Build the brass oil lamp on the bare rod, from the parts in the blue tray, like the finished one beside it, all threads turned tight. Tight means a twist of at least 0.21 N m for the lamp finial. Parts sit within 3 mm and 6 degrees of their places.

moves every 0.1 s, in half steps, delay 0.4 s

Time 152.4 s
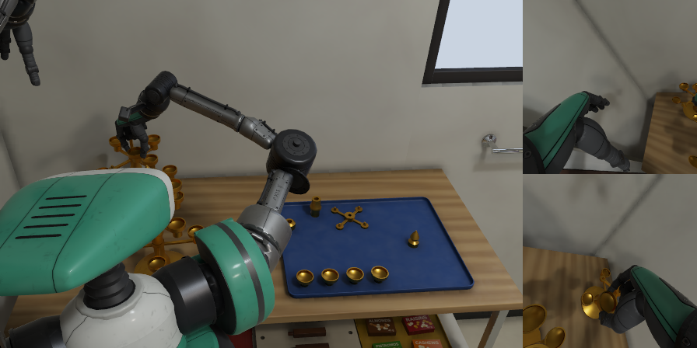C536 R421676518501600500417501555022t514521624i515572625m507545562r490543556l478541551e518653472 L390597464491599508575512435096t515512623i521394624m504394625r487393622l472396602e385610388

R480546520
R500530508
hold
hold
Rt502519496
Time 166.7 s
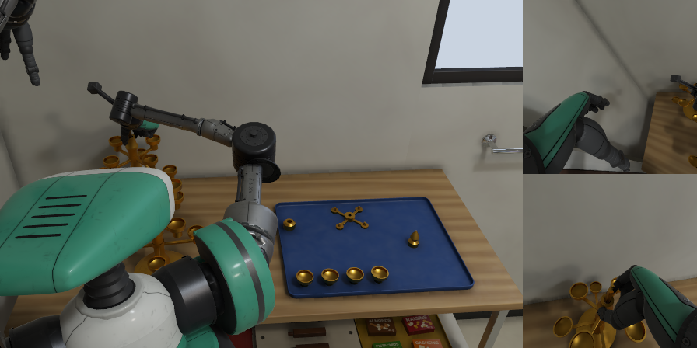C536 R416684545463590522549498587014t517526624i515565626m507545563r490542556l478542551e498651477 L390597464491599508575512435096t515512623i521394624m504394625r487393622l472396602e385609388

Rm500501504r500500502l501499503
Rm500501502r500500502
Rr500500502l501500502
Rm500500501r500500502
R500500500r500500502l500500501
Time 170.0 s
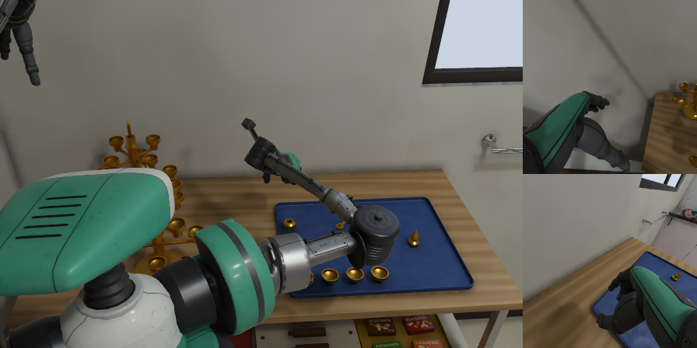C536 R518708530482589541591499541031t515515624i515578626m507543574r490540566l479539560e558676435 L390597464491599508575512435096t515512623i521394624m504394625r487393622l472396602e385609388

R606538491502522501500
R603538492500522500500
R595540492500522500500e502508484
R572538494500516500500e501510490
R546534498502510501500
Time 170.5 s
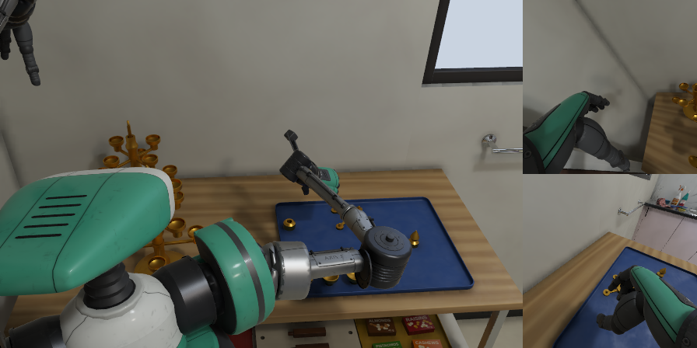C536 R546719528491589544598500521031t515515624i515578626m507543574r490540566l479539560e561680424 L390597464491599508575512435096t515512623i521394624m504394625r487393622l472396602e385609388

R521520499
hold
hold
hold
R500518500498500499500
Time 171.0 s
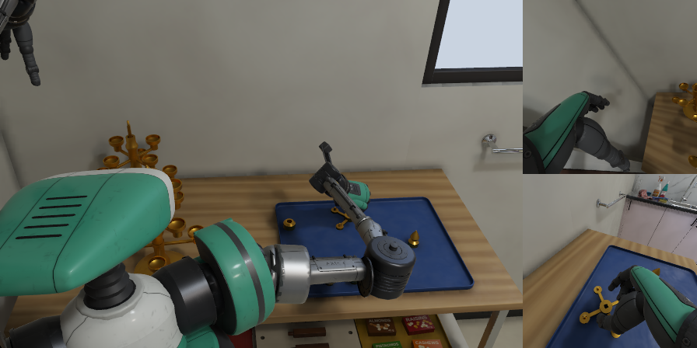C536 R568729527497589545600501505031t515515624i515578626m507543574r490540566l479539560e562682420 L390597464491599508575512435096t515512623i521394624m504394625r487393622l472396602e385610388

R499536498t500503500i500497500
R499546498t500509500i500491500
R498540499t500512500i500488500
R500524500t500512500i500488500
R500508500t500504500i500494500
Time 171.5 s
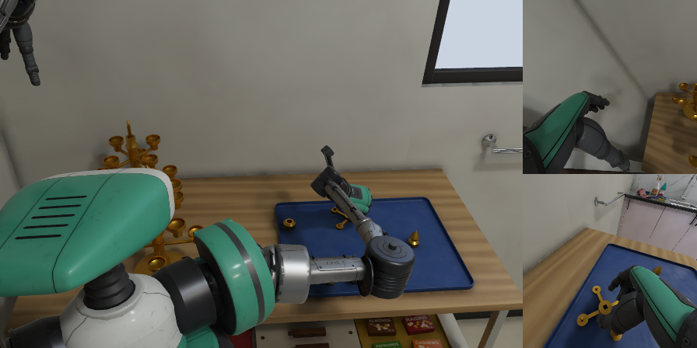C536 R569732526497589545600501505031t515515624i515578626m507543574r490540566l479539560e562682420 L390597464491599508575512435096t515512623i521394624m504394625r487393622l472396602e385610388

Rt500501499i501496499
Rt500509497i501489496m500500498r500500498l500500498
Rt501517495i502482494m500500497r500500497
Rt501520494i502481494m500500497l501500497
Rt501520494m500500497r500500497
Rt501514497i502487497m500500497r500500497l501501498
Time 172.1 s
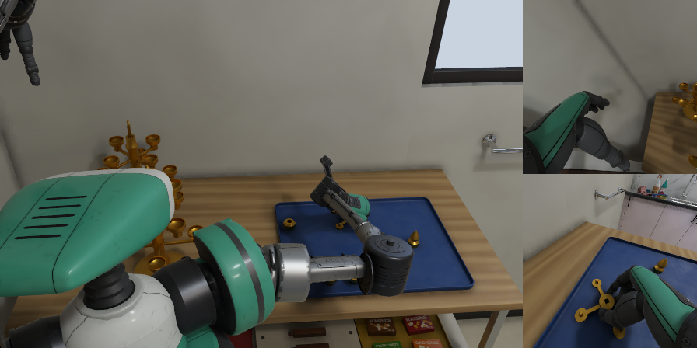C536 R568739526498589545600501505015t516525625i515567626m507543574r490540566l479539560e562681421 L390597464491599508575512435096t515512623i521394624m504394625r487393622l472396602e385610388

Rt500508498i501492498m500500497l501501498
Rm500500497r500500497l500500498
Rm500500497l500500498
R500494500t501509498m500500497r500501497l500500498
R498488499
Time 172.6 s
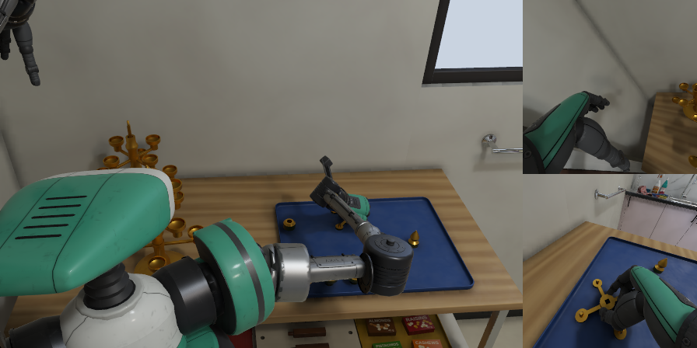C536 R568739526497589545600501505013t515526624i515566625m507544570r490540562l479540556e562681421 L390597464491599508575512435096t515512623i521394624m504394625r487393622l472396602e385610388

R492474500m500501497r500501498l500501498
R479460503500498500500
R451446506500492500500e499500504
R423438509500486500500t501511498i502490498r500501499l500501499e497502512
R404436510500484500500t501513497i502488497e496494522
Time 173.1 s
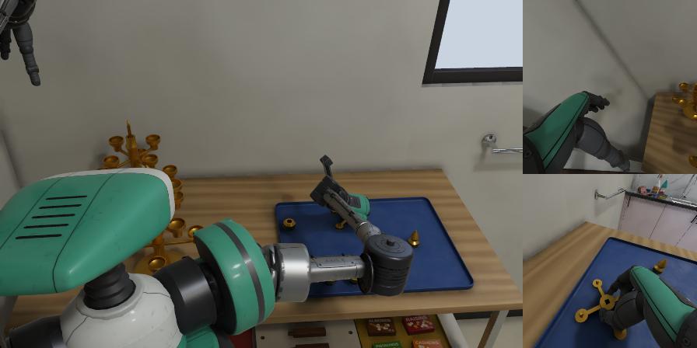C536 R568738526497589545600501505014t515526624i515566625m507544565r490541558l479540553e562681421 L390597464491599508575512435096t515512623i521394624m504394625r487393622l472396602e385610388

R398442510500484500500t501515497i502485496r500502499e494490530
R396446512500482500500t501516496i502483495e490490537
R396444512500482500500t502518495i503481494e489486541
R396444510500482500500t502519494e485482548
R396446510500482500500e483482549
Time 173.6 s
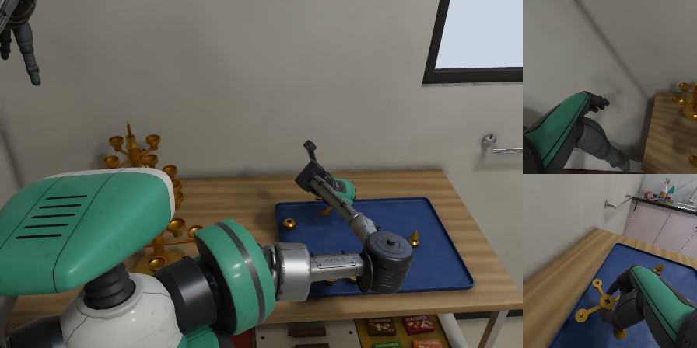C536 R554725528494589544599501512014t515526624i515566626m507545563r490542556l478542551e561681423 L390597464491599508575512435096t515512623i521394624m504394625r487393622l472396602e385610388

R397444512500482500500
R395444514500482500500
R397446512500482500500
R398444510499482502500
R398444510499482502500
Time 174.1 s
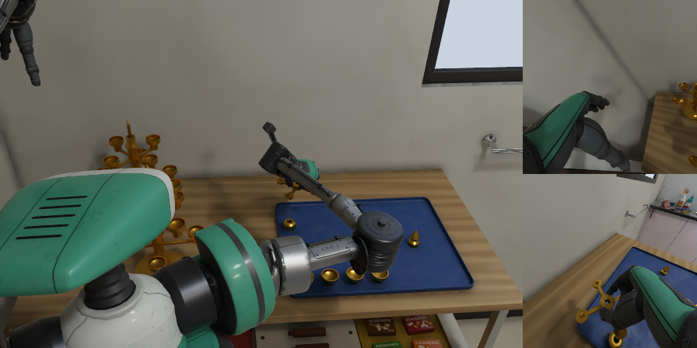C536 R530713531488589543596500526013t515527624i515566625m507545563r490543556l478542551e558677435 L390597464491599508575512435096t515512623i521394624m504394625r487393622l472396602e385610388

R396444512500482500500
R396444512500482500500
R396444512502484501500
R398444510502484501500e443456545
R398444510500482500500e439450542
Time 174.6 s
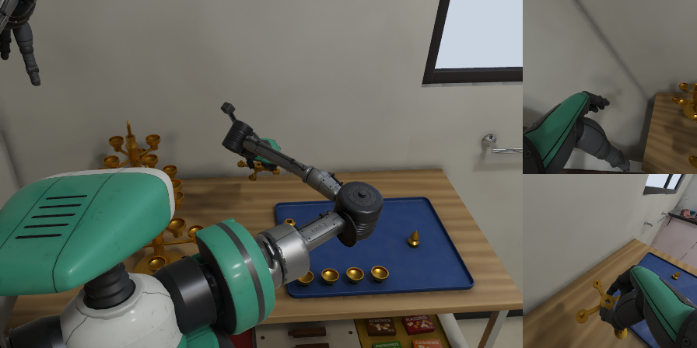C536 R500697535481589540590500543013t515527624i515566625m507545563r490543556l478542551e550669450 L390597464491599508575512435096t515512623i521394624m504394625r487393622l472396602e385609388

R398442510500482500500
R396444510500482500500
R396444512499482502500
R397446512499482502500
R397444512502482501500
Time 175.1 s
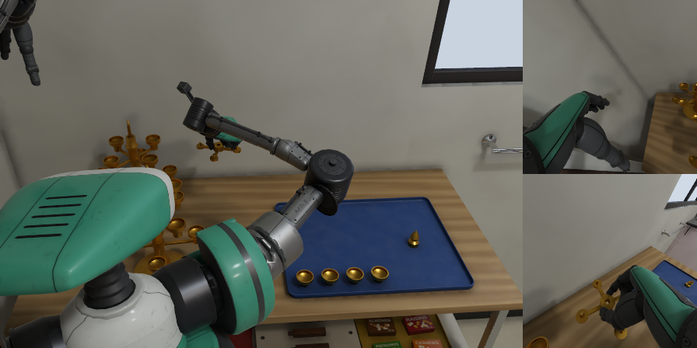C536 R473683538475589537583500556013t515527624i515566625m507545563r490543556l478542551e535658463 L390597464491599508575512435096t515512623i521394624m504394625r487393622l472396602e385609388

R398444510502482501500e417462517
R398444510502482501500e419462510
R398446510502482501500
R398460510502484501500
R404480510501484502500
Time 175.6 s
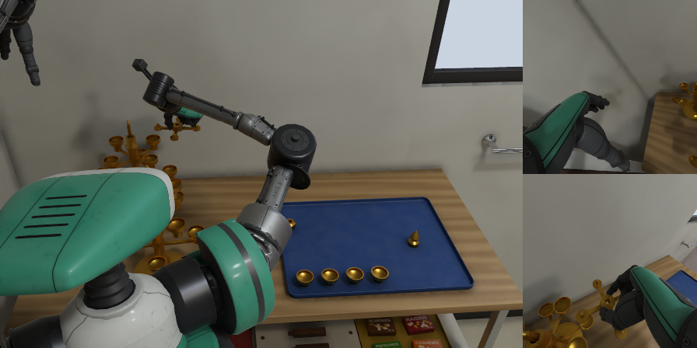C536 R448670541470590532574501567013t515527624i515566625m507545563r490543556l478542551e516648472 L390597464491599508575512435096t515512623i521394624m504394625r487393622l472396602e385609388

R434512507
R470532505502494501500
R495528503
hold
hold
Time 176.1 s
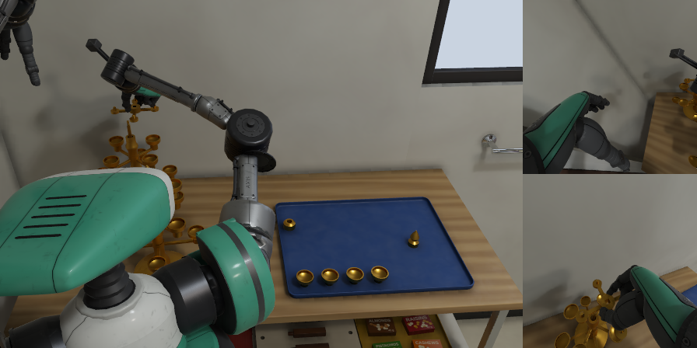C536 R419658544465589527561500579013t515527624i515566625m507545563r490543556l478542551e493641474 L390597464491599508575512435096t515512623i521394624m504394625r487393622l472396602e385609388

hold
R501504498500506500500
R502510499500510500500
R503514497500510500500
R503516497500506500500e498496499
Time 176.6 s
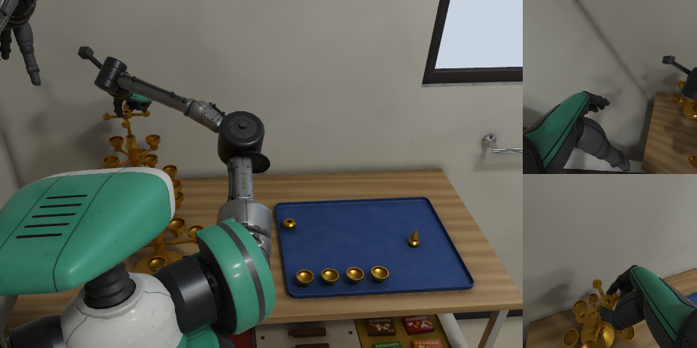C536 R415662545464589527559500580013t515527624i515566625m507545563r490543556l478542551e491643474 L390597464491599508575512435096t515512623i521394624m504394625r487393622l472396602e385609388

R502522499
R500524500
R500528500500498500500
R500528500500496500500
R502530501500494500500
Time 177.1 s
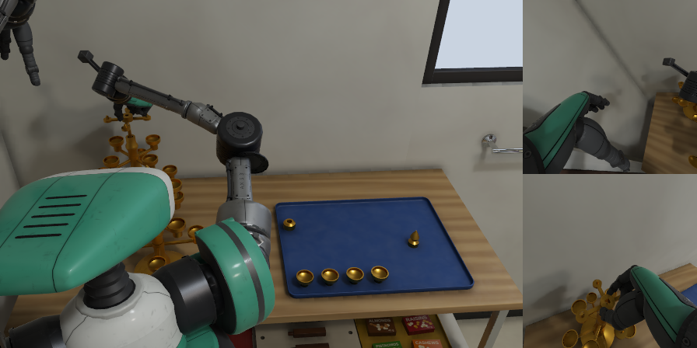C536 R415665545465589529564500577013t515527624i515566625m507545563r490543556l478542551e490643474 L390597464491599508575512435096t515512623i521394624m504394625r487393622l472396602e385609388

R501532498500494500500
R501530498
R501522498
R501512498
hold
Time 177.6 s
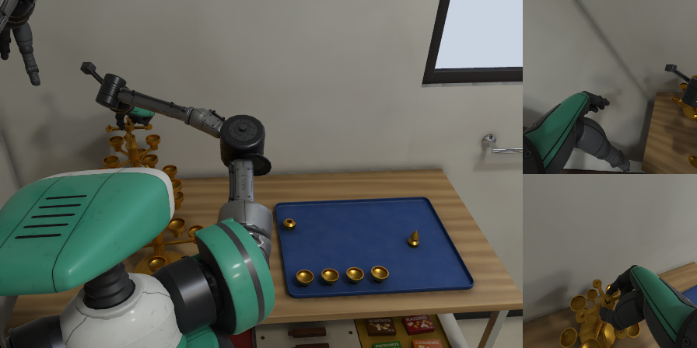C536 R415672545465589529563500578013t515527624i515566625m507545563r490543556l478542551e492646475 L390597464491599508575512435096t515512623i521394624m504394625r487393622l472396602e385610388

hold
hold
R500500500t502514496i502485495
Rt501505499i501495499
R501500498t500499500i500501500
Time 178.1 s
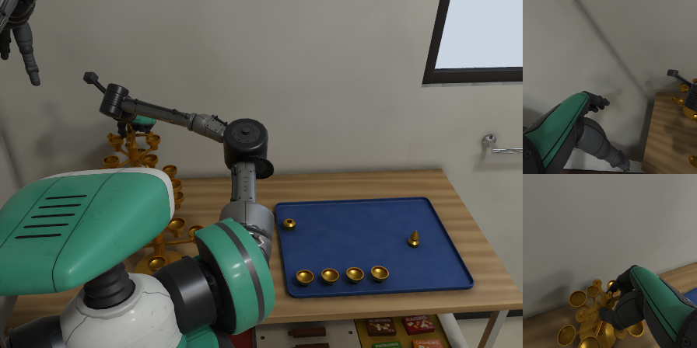C536 R415678545465589528561499579013t515527624i515566625m507545563r490543556l478542551e494648476 L390597464491599508575512435096t515512623i521394624m504394625r487393622l472396602e385609388

Ri500501500
Rt500498500i500502500
Rt500498500i500502500
Rt499494500i500506500m500500502r500499501l500499501
Rt499491500i500510500m500499506r500499502
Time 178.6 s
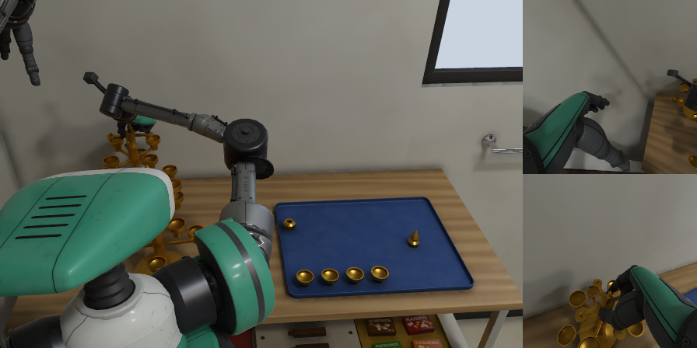C536 R415678545465589528561499579015t516526624i515567626m507545563r490543556l478542551e494649476 L390597464491599508575512435096t515512623i521394624m504394625r487393622l472396602e385610388

Ri500508500r500498506l501498505
Rm499500506r500499504l501499504
Rm499500506l501499506
Rr500498503
Rr500498503l500499503
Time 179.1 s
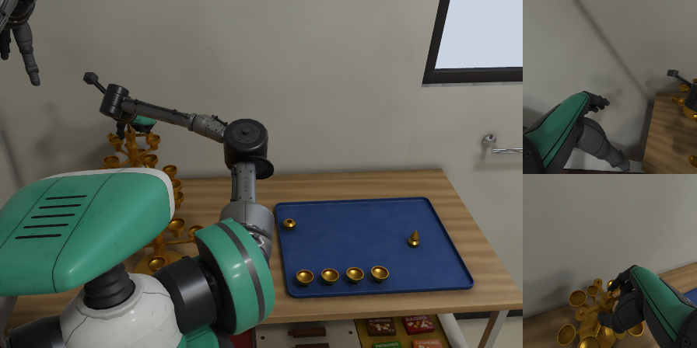C536 R415678545465589528561500579027t515518624i515576626m507544567r490542557l478541552e494649476 L390597464491599508575512435096t515512623i521394624m504394625r487393622l472396602e385610388

Rm500500501r500499503l500500502
hold
Rr500501501
Rr500501501
R502496499
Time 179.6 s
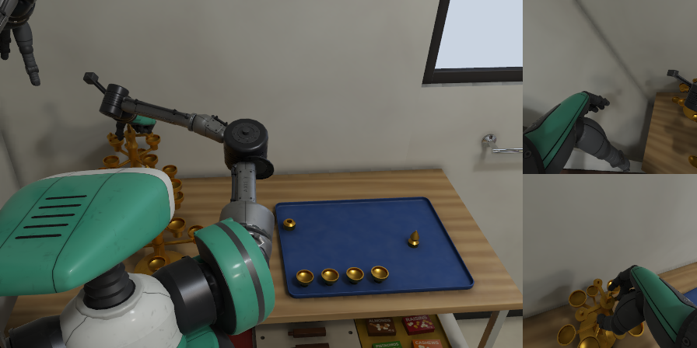C536 R415678545465589528561500579031t515515624i515579626m506544574r491539564l478539559e494649476 L390597464491599508575512435096t515512623i521394624m504394625r487393622l472396602e385610388

R511484490r499500501
R524466481
R545450470r500500501
R563446465500498500500e564482486
R581478466500494500500e587500484
R592518472498492499500e600522481
R596546480498490499500e604536475
R596554482499488498500
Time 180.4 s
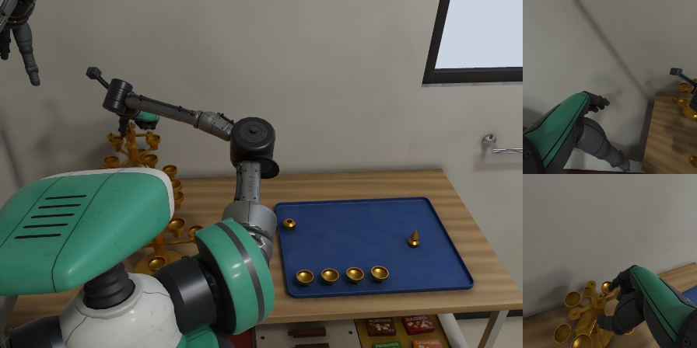C536 R420673541464589528561499579031t515515624i515579626m506544574r490540566l479539560e499647475 L389597464491599508575512435096t515512623i521394624m504394625r487393622l472396602e385610388

R594554481499488498500
R594554481498488499500
R594554481498490499500
R596554482498490499500t500498501i500502500
R596552482499488498500
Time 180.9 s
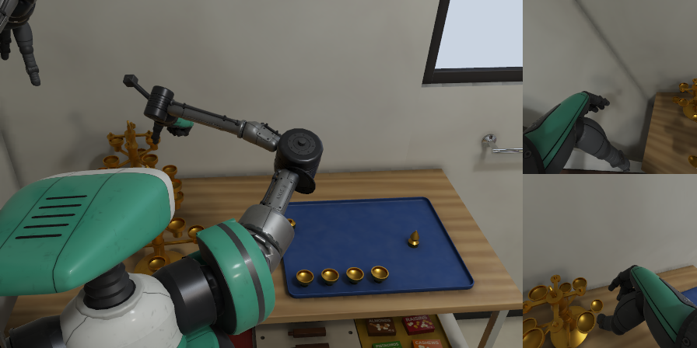C536 R440675535463589526556500583031t515515624i515579626m506544574r490540566l479539560e524652469 L390597464491599508575512435096t515512623i521394624m504394625r487393622l472396602e385610388

R594554481499488498500t500499500
R594554481498490499500
R594552481500490500500
R594552481500490500500e545548408
R594552481499488498500e535546412
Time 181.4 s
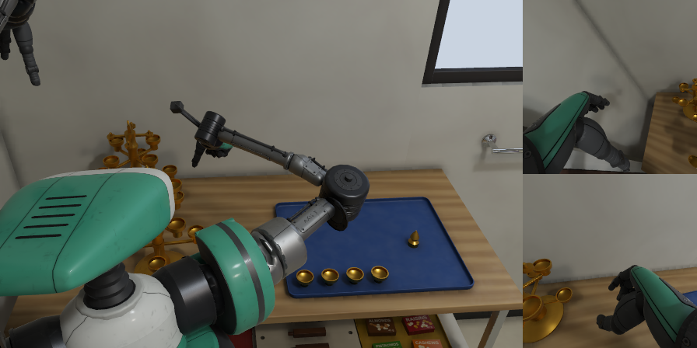C536 R467691529461590521546500589033t515514625i515580626m506544574r490540566l479539560e546666454 L390597464491599508575512435096t515512623i521394624m504394625r487393622l472396602e385610388

R594552481499488498500
R596554482499490498500
R593554483500490500500
R593554483500490500500e509522426
R591552483500490500500e505520435
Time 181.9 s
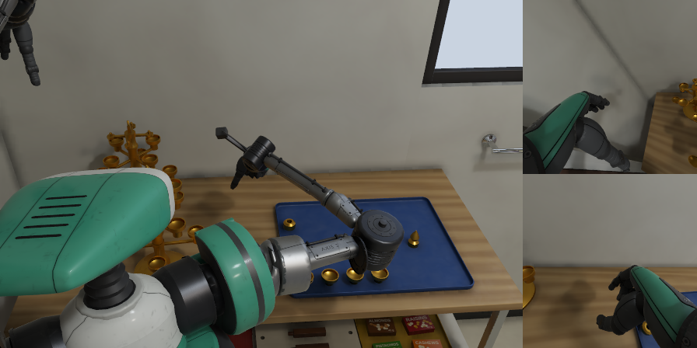C536 R491705524460590516537500593033t515514624i515580626m506544574r490540566l479539560e559678432 L390597464491599508575512435096t515512623i521394624m504394625r487393622l472396602e385610388

R585550483500490500500e499520448
R561546487499492498500
R535536493
R513524497
R504508499500500500500
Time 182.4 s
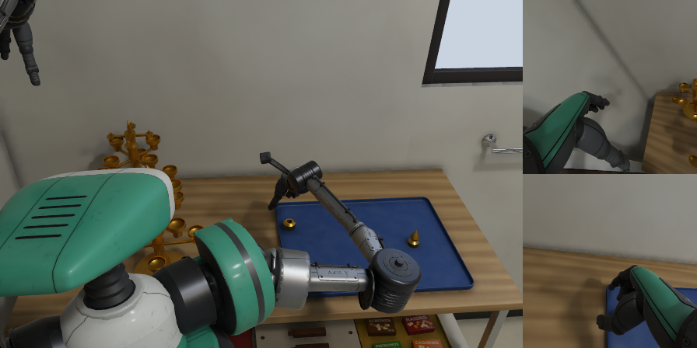C536 R515719519459590512528500596033t515514624i515580626m506544574r490540566l479539560e563684412 L390597464491599508575512435096t515512623i521394624m504394625r487393622l472396602e385610388

hold
hold
R498512499
R498526499
R498536499
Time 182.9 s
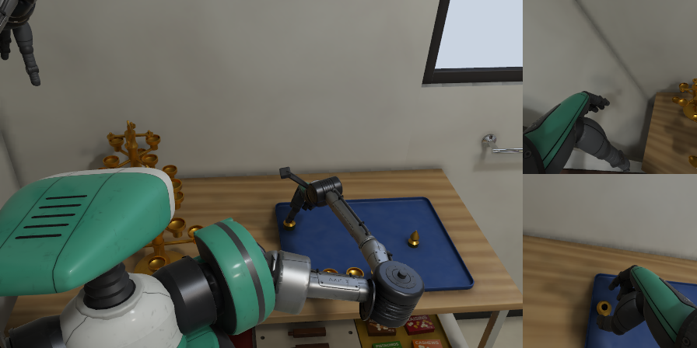C536 R524727517459591510525500597033t515514624i515580626m506544574r490540566l479539560e563686407 L390597464491599508575512435096t515512623i521394624m504394625r487393622l472396602e385609388

R498536499t500503500i500497500
R500534500t500509500i500492500e498510501
R500528500t500512500i500488500
R500516500t500511500i500489500
Rt501504499i501494499r500500499l500500499
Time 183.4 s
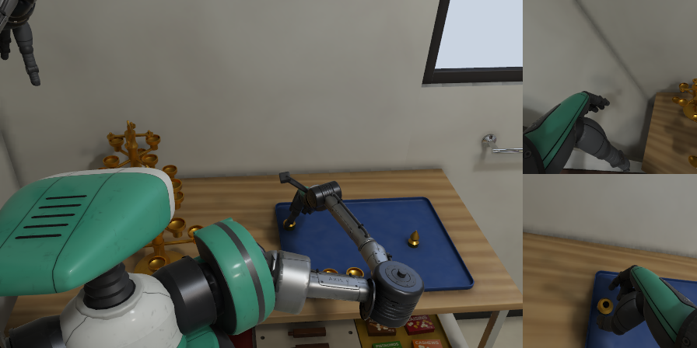C536 R524732517459590510525500597033t515514624i515580626m506544574r490540566l479539560e563685407 L390597464491599508575512435096t515512623i521394624m504394625r487393622l472396602e385609388

Rt501509498i501489497m500500497r500500497l500500498
Rt501517495i502482494l501500497
R500500500t501518495m500500497r500500497
Rt502519495i503482495m500500497r500500497l501501497
Rm500500497r500500497
